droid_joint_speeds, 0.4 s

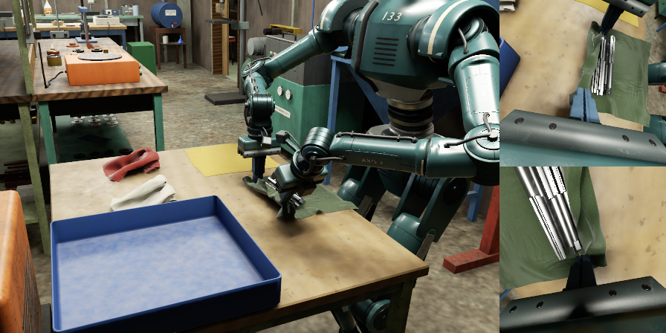R joints 51 34 -79 107 55 -88 -20, 381 -108 15, 2 0 -100, 100 1 2, 2. L joints 42 49 -64 106 86 -58 -44, 404 104 60, -1 -62 -79, -100 -5 5, 1. Torso joints 433. Base. Camera 873 958 518, -37 -85 -37, -92 40 2

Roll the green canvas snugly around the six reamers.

[0.01, -0.02, 0.00, -0.03, 0.02, -0.02, -0.01, 0.96, 0.00, 0.00, 0.00, 0.00, 0.00, 0.00, 0.00, 1.00, 0.000, 0.000, 0.000, 0.000]
